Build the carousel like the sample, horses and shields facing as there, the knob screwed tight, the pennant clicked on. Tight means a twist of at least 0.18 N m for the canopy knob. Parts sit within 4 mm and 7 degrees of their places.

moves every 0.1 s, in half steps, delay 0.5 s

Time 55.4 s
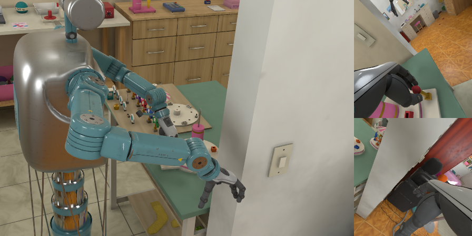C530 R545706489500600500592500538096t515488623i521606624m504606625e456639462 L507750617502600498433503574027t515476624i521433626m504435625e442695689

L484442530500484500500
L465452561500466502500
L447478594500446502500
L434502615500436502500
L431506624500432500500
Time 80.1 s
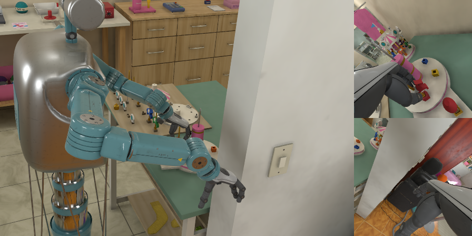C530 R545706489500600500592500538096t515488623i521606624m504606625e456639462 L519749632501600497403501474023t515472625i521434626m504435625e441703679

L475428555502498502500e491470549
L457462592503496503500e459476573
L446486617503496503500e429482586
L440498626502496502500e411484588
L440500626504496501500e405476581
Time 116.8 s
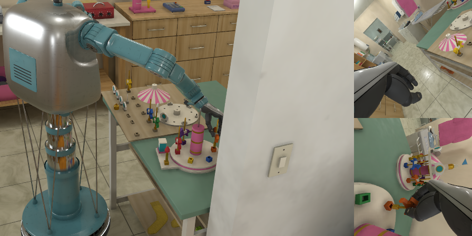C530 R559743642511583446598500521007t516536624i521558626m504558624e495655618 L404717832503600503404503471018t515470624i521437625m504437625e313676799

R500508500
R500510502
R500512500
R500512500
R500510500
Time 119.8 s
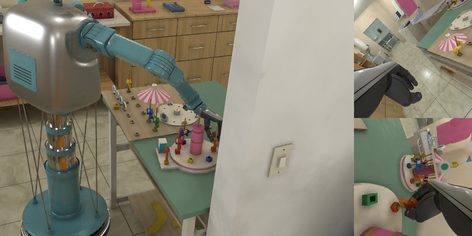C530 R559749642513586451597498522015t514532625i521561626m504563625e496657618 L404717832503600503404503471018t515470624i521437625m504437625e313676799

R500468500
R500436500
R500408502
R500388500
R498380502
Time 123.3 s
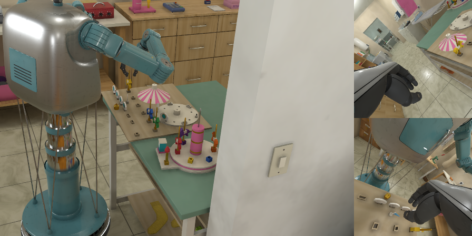C530 R452727750502600505400503491022t515528625i521565626m504566625e491689686 L404717833503600503404503471018t515470624i521437625m504437625e313676800

R492568508
R498546502
R500522500
hold
R500500500
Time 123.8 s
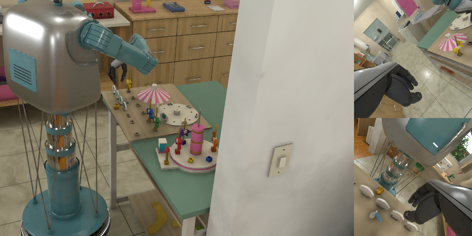C530 R439743760500600499407500463022t515528625i521565626m504566625e477691704 L404717832503600503404503471018t515470624i521437625m504437625e313676800

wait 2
R500508500t500501500i500499500m500499500
R500518502502500500500
R500530502
R500536500
R498532498
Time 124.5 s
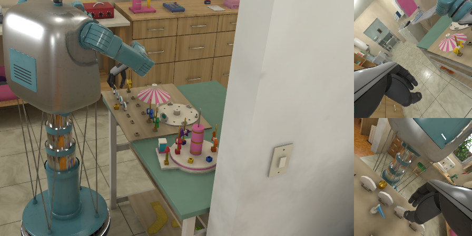C530 R439751760500600499408500462022t515528625i521565626m504566625e473694706 L404717832503600503404503471018t515470624i521437625m504437625e313676799

R498524500
hold
hold
hold
Rt500503500i500496500m500498500
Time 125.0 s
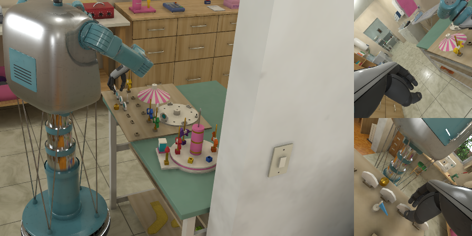C530 R439758760500600500408500462020t515529625i521565626m504565625e470696706 L404717832503600503404503471018t515470624i521437625m504437625e313676799

Rt500505500i500494500m500496500
Rt500505500i500494500m500496500
Rt500505500i500493500m500496501
Rt500505500i500493500m500496501
Rt500505500i500493500m500495500
Rt500505499i500494499m500494499
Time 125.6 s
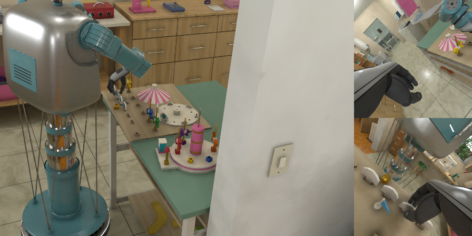C530 R438760761500600500408500462018t515531625i521563626m504564625e470696706 L404717832503600503404503471018t515470624i521437625m504437625e313676799

Rt500500499i500498499m500494500
Rm500497500
Rt500508498i500493498m500499499
Rt501515496i499489497m500499498
Rt501519494i499487495m500498497
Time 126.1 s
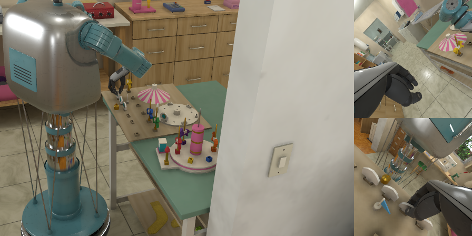C530 R438760761500600500408500462005t515537625i521555627m504558626e470696706 L404717832503600503404503471018t515470624i521437625m504437625e313676799

R500498500t502517494m500496497
R500488500
R502470500e518488498
R508438500500504500500i498487495e531480493
R518416498500514500500e543476482
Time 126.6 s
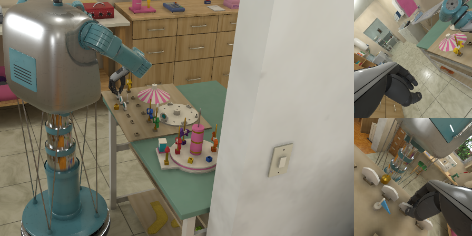C530 R438760760500600500408500462002t515537625i521553626m504555625e470696706 L404717832503600503404503471018t515470624i521437625m504437625e313676799

R545414492500536500500
R575428487500560500500
R598458482500578502500
R609484482500586502500
R611500481498588502500
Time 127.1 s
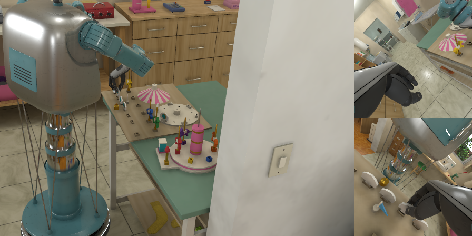C530 R440751760500600501407501464001t515538624i521553626m504555625e476693704 L404717832503600503404503471018t515470624i521437625m504437625e313676799

R611506481498588500500
R613508481500588500500
R613506481500588500500
R611506481500590500500e519486422
R611506481500590500500
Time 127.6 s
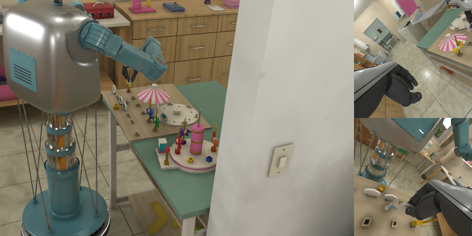C530 R458738757501600501401500516001t515538624i521553626m504555625e489692687 L404717832503600503404503471018t515470624i521437625m504437625e313676799

R611506481500588498500
R611506481500588498500
R611504481502590500500
R611506481502590500500
R609508482500586500500
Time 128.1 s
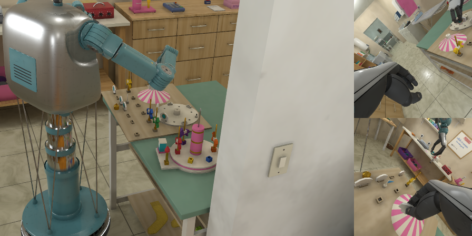C530 R487740752500600500442500582001t515538624i521553626m504555625e496690664 L404717832503600503404503471018t515470624i521437625m504437625e313676799

R601516485500582500500
R579538488500564498500
R552560493498544498500
R524560497498522498500
R506544499
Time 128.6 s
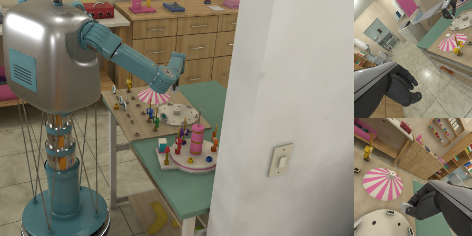C530 R519741747500600500526500597001t515538624i521553626m504555625e497689653 L404717832503600503404503471018t515470624i521437625m504437625e313676799

R500524500
R498510500500500500500
hold
hold
hold
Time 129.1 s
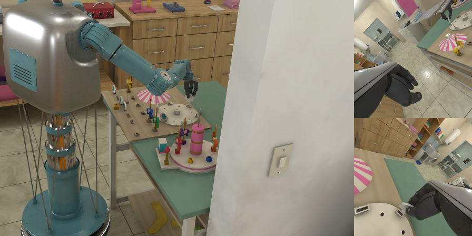C530 R534751744500600500563500578001t515538624i521553626m504555625e494693658 L404717832503600503404503471018t515470624i521437625m504437625e313676799

hold
R500500500502504500500
R500500500502508500500
R498502500504508501500
R498502500504508501500
R500504500i499486495m500497499
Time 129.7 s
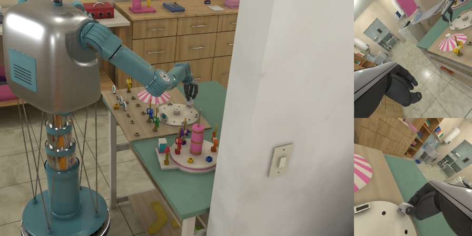C530 R534754744500600500563500578001t515538624i521553626m504555625e493695658 L404717832503600503404503471018t515470624i521437625m504437625e313676799

R500508500
R500510500
R500512500
R500512500
R500500500
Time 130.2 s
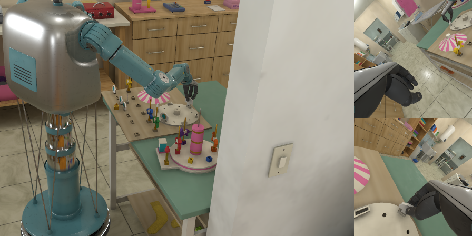C530 R534754744500600503568498574001t515538624i521553626m504555625e492696658 L404717832503600503404503471018t515470624i521437625m504437625e313676799

hold
hold
hold
hold
hold
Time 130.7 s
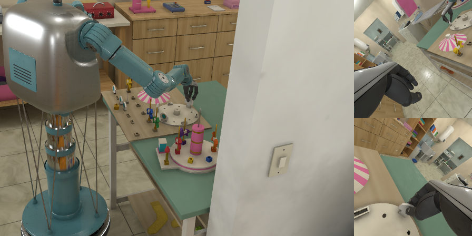C530 R534755745500600503568498574001t514538624i521552626m504556625e492696658 L404717832503600503404503471018t515470624i521437625m504437625e313676799

R498494498t504516495i499488495m500495498
R498490498
R500490500
hold
hold
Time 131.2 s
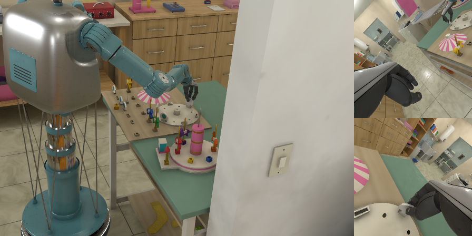C530 R534755745500600503568498574001t514538624i521552626m504556625e492696658 L404717832503600503404503471018t515470624i521437625m504437625e313676799

Rt505518494i499492497m501497499
hold
hold
R500500500500504500500
R502500500498508500500
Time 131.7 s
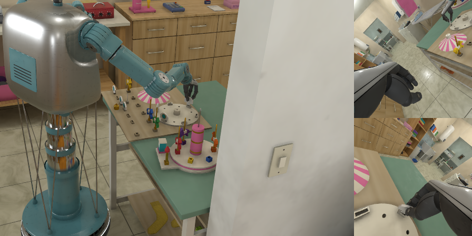C530 R534754745500600503568498574002t514536625i521550625m504555625e492696658 L404717832503600503404503471018t515470624i521437625m504437625e313676799

R500502500496510501500
R500500502498512500500
R500500502498512502500
R500500502497512503500
R502504502496510501500t506518493m500496498
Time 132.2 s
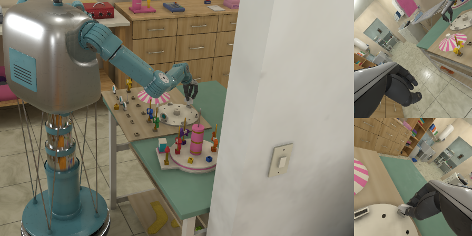C530 R534754744500600502570499572002t515536625i522550625m505555625e492696658 L404717832503600503404503471018t515470624i521437625m504437625e313676799

R500508502
R500512500
R500512498
R500512498
R500500500
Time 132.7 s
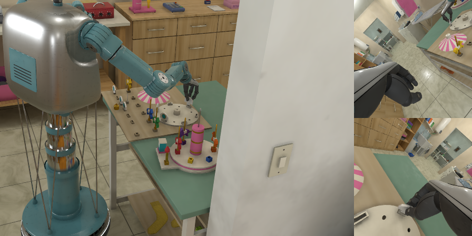C530 R534754745498600500577502564002t515536625i522550626m505555625e492697661 L404717832503600503404503471018t515470624i521437625m504437625e313676799

hold
R500500500
hold
hold
hold
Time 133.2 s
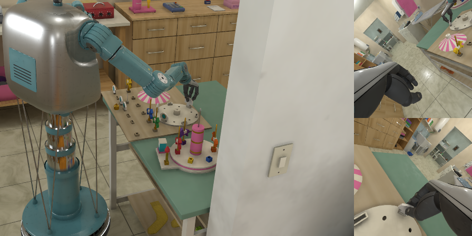C530 R534755745499600500577501564002t515536625i522551626m505555625e491698661 L404717832503600503404503471018t515470624i521437625m504437625e313676799

R500502500
R500506498
R500510498
R500514498
R500500500
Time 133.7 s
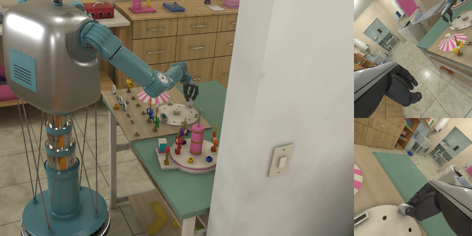C530 R534755745499600499577502564002t515536625i522551626m505555625e491697661 L404717832503600503404503471018t515470624i521437625m504437625e313676799

hold
hold
hold
hold
hold
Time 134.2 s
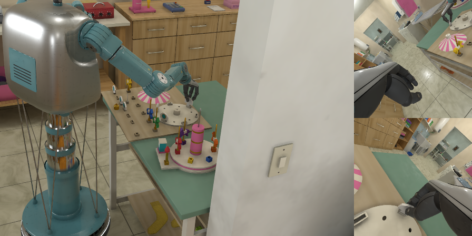C530 R534755745499600500577501564001t515536624i522551626m505555625e491698661 L404717832503600503404504471018t515470624i521437625m504437625e313676799

R500496500
R500490500
R500486500
R500486500
hold
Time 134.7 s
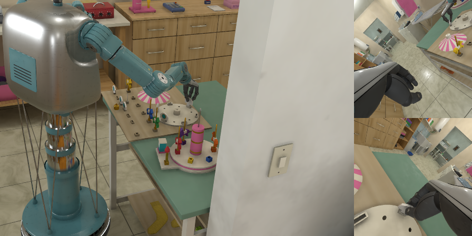C530 R534755745499600499577502564002t516536624i522551626m505555625e491698661 L404717832503600503404503471018t515470624i521437625m504437625e313676799

hold
hold
hold
hold
R500500500502498498500
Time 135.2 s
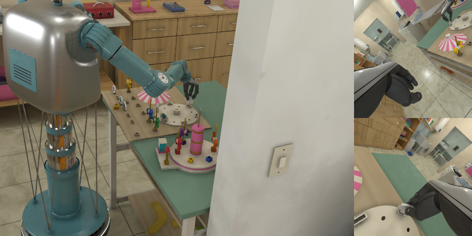C530 R534753745499600499577502564002t516536625i522551626m505555625e492697661 L404717832503600503404503471018t515470624i521437625m504437625e313676799

R500504500505494495500
R500506498505494493500
R500510498503496495500
R500510500
R500512500
R500510500
R500512500
R500512500
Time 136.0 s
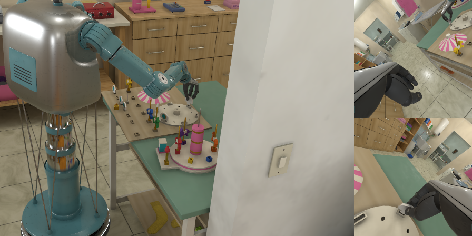C530 R534753745502600502575497566002t516536625i522551626m505555625e491698659 L404717832503600503404503471018t515470624i521437625m504437625e313676799

R500498500
hold
hold
hold
hold
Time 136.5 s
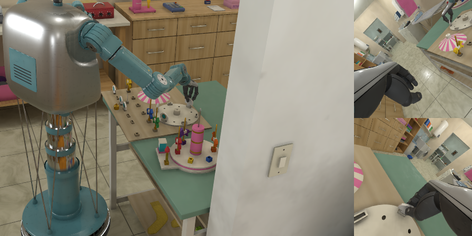C530 R534756745502600502574497567002t516536624i522551626m505555625e490698659 L404717832503600503404503471018t515470624i521437625m504437625e313676799

hold
hold
R498504500
R498510500
R500512500
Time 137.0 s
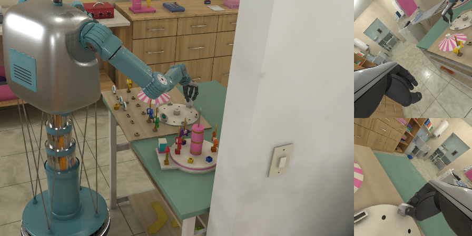C530 R534756745502600502574497567002t516536624i522551626m505555625e491698659 L404717832503600503404503471018t515470624i521437625m504437625e313676799

R500512500t506518494i498490496
hold
hold
hold
Rt503510497i500495498m500498499
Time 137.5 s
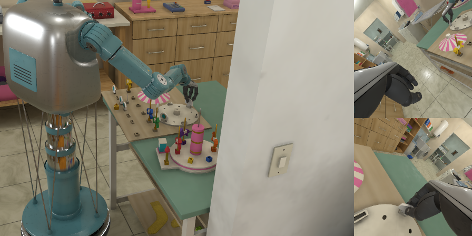C530 R534757745502600502574497567002t516536624i522551626m505555625e490699659 L404717832503600503404503471018t515470624i521437625m504437625e313676799

Rt500500499i501500500m500501500
Rt500499500i500501501
Rt500499500i500502501m500502500
Rt501499500i500503501m500503500
Rt501498500i499503500m500503500
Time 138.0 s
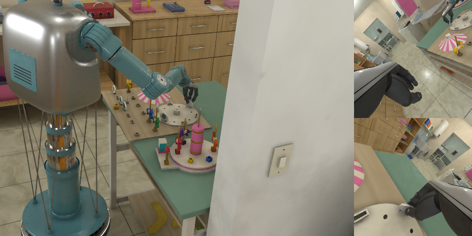C530 R534758745502600502574497567002t516536625i521551626m505555625e490699660 L404717832503600503404503471018t515470624i521437625m504437625e313676799

Rt500494499i499512500m500508500
Rt500496499i500513500m500506500
Rt500498500
Ri501503498
R500494500i500499499
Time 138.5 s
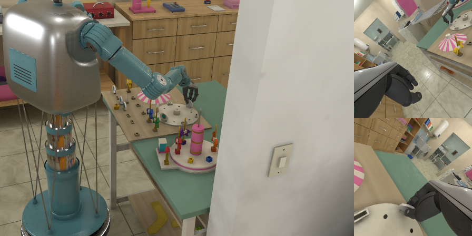C530 R534758745502600502574497567008t516533625i521554627m505558625e490699660 L404717832503600503404503471018t515470624i521437625m504437625e313676799

R500480500t500501500i500498499
R500456500
R498430502
R488410509498502500500
R471400519
